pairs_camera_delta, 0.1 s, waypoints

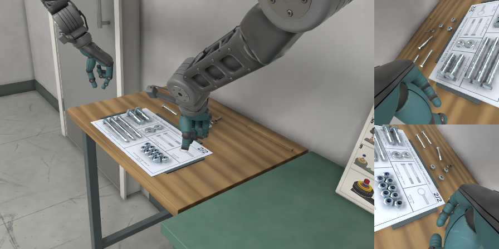R 5 56 917, -9 92 37, 29 -34 90, 6, tips 17 32 106, 18 62 108, 6 43 74, -10 40 66. L -291 -132 1241, -15 88 45, -99 -10 -13, 4, tips 15 -33 124, 16 -61 126, 6 -44 74, -10 -40 66. Base. Camera 568, 5 -89 -46

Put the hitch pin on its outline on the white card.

R: position x=+10 y=-8 z=+30 rotation rx=+0.8 ry=-5.5 rz=-2.3 grip=+1 thumb thumb_x=+0 thumb_y=+0 thumb_z=+0 index index_x=+0 index_y=+1 index_z=-1 middle middle_x=+0 middle_y=+0 middle_z=+0 ring ring_x=+0 ring_y=+0 ring_z=+0 | L: position x=+0 y=-1 z=+0 thumb thumb_x=+0 thumb_y=+0 thumb_z=+0 index index_x=+0 index_y=+1 index_z=+0 middle middle_x=+0 middle_y=+1 middle_z=+0 ring ring_x=+0 ring_y=-1 ring_z=-1 | base forward=+0 left=+0 turn_left=+0.0
